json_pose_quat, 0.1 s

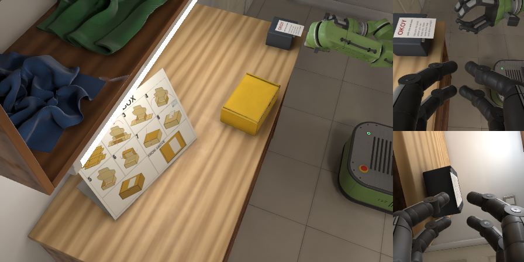R 581 -19 947, 95 31 -4, 10 -19 98, 22, tips 18 -19 147, 18 19 146, -18 19 147, -18 -18 147. L 588 198 1040, 0 -71 -71, -100 0 0, 8, tips 19 15 146, 18 -9 146, -18 -9 146, -18 9 146. Base. Camera 622 1415 1999, 21 -55 -81, -93 -36 0
{"right": {"position": [0.581, -0.019, 0.947], "rotation": [0.347, 0.482, 0.536, 0.600], "gripper": 0.022, "thumb": [0.018, -0.019, 0.147], "index": [0.018, 0.019, 0.146], "middle": [-0.018, 0.019, 0.147], "ring": [-0.018, -0.018, 0.147]}, "left": {"position": [0.588, 0.198, 1.040], "rotation": [0.270, 0.652, -0.654, 0.271], "gripper": 0.008, "thumb": [0.019, 0.015, 0.146], "index": [0.018, -0.009, 0.146], "middle": [-0.018, -0.009, 0.146], "ring": [-0.018, 0.009, 0.146]}, "base": [0.000, 0.000, 0.000]}

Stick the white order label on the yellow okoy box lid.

{"right": {"position": [0.591, -0.012, 0.943], "rotation": [0.388, 0.479, 0.535, 0.578], "index": [0.018, 0.019, 0.147], "ring": [-0.018, -0.019, 0.147]}, "left": {"gripper": 0.004, "thumb": [0.019, 0.011, 0.146], "index": [0.018, -0.007, 0.146], "middle": [-0.018, -0.008, 0.145], "ring": [-0.018, 0.007, 0.145]}}
